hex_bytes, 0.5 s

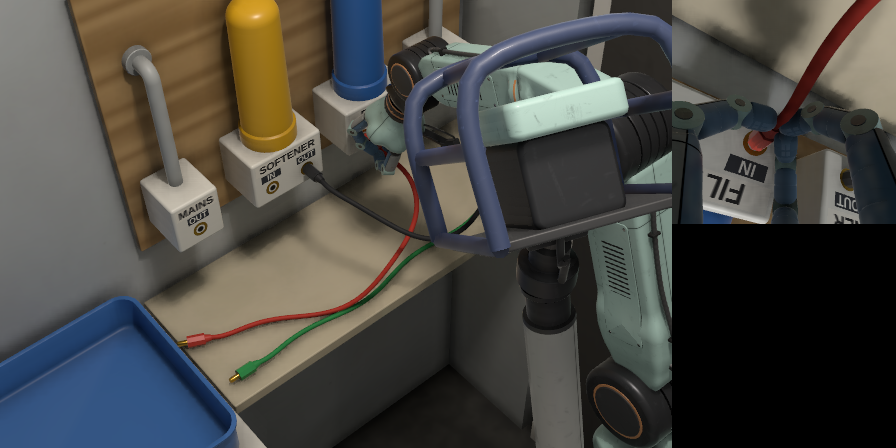R 6 1086 1201, -26 91 33, -79 0 -62, 3, tips 0 -14 132, 2 3 134, -8 6 131. Camera 1276, -4 72 70, 100 6 0

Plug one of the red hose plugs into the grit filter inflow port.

7F580A81380480B80BE91800800800800800800800800800
